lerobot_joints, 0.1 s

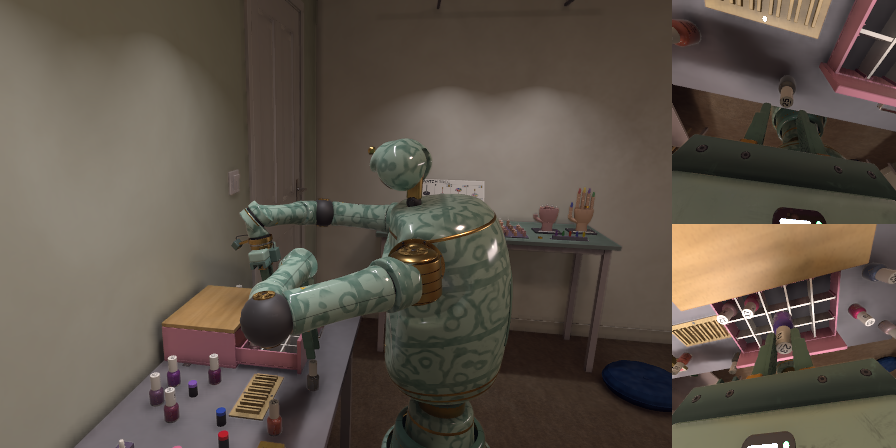R joints 101 17 -83 85 142 -125 -68, 500 -54 177, -18 0 -98, 1 -100 0, 20. L joints 95 44 -91 134 128 -109 -54, 324 149 110, -17 0 -98, 1 -100 -1, 37. Torso joints 252. Base. Camera 97 1113 661, 17 -96 -23, -98 -18 1
{"right_j1.pos": 100.8, "right_j2.pos": 17.3, "right_j3.pos": -83.2, "right_j4.pos": 84.7, "right_j5.pos": 142.0, "right_j6.pos": -124.9, "right_j7.pos": -68.2, "right_grip.pos": 18, "left_j1.pos": 94.9, "left_j2.pos": 43.6, "left_j3.pos": -90.9, "left_j4.pos": 134.4, "left_j5.pos": 127.8, "left_j6.pos": -108.9, "left_j7.pos": -53.6, "left_grip.pos": 33, "t1.pos": 252.1, "forward.pos": 0.0, "left.pos": 0.0, "turn_left.pos": 0.0}

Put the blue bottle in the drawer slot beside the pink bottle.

{"right_j1.pos": 97.1, "right_j2.pos": 14.8, "right_j3.pos": -82.5, "right_j4.pos": 81.2, "right_j5.pos": 136.6, "right_j6.pos": -123.2, "right_j7.pos": -70.8, "right_grip.pos": 0, "left_j1.pos": 94.9, "left_j2.pos": 43.6, "left_j3.pos": -90.9, "left_j4.pos": 134.4, "left_j5.pos": 127.8, "left_j6.pos": -108.8, "left_j7.pos": -53.6, "left_grip.pos": 33, "t1.pos": 252.1, "forward.pos": -0.1, "left.pos": 0.1, "turn_left.pos": 0.0}
